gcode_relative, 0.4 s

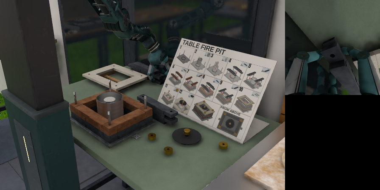R 584 116 21, 13 7 -99, -47 88 0, 42, tips 0 -25 150, 29 17 152, -25 15 151. Base. Camera -458 -827 603, 63 64 -44, 71 -71 -2

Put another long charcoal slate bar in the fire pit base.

G91 G1 X-5.6 Y-33.4 Z-0.8 A0.1 B0.0 C0.3 S26.6
